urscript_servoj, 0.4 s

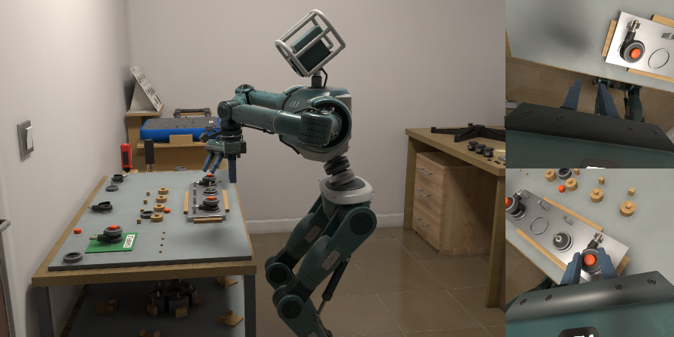R joints 101 53 -115 131 -129 41 51, 428 -91 102, 47 47 -74, 71 -71 0, 31. L joints 113 74 -102 122 -79 95 48, 360 310 172, -1 -1 -100, 0 -100 1, 31. Torso joints 340. Base. Camera 448 1873 585, -9 -97 -24, -99 10 -2
servoj([1.7575, 0.9262, -2.0043, 2.2899, -2.2487, 0.7217, 0.8970]) # right
rq_move(183) # right
servoj([1.9645, 1.2874, -1.7819, 2.1321, -1.3753, 1.6586, 0.8420]) # left
rq_move(184) # left
set_torso([0.340])
set_base([0.000, 0.000, 0.0000])

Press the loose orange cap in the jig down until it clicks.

servoj([1.7539, 0.9499, -2.0199, 2.2468, -2.2148, 0.6775, 0.8260]) # right
